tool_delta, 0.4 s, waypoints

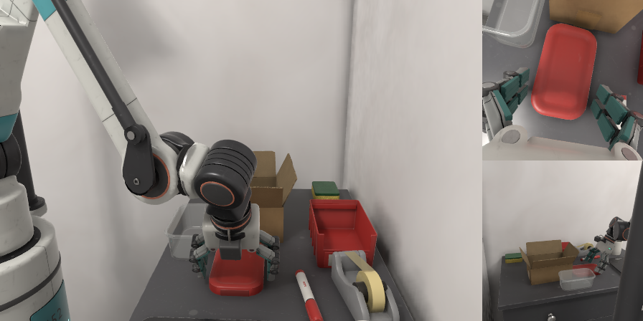R -15 396 632, 3 87 49, 100 0 -7, 110. Camera 425, -1 29 96, 100 2 0

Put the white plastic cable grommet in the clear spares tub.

R552529435499495500500
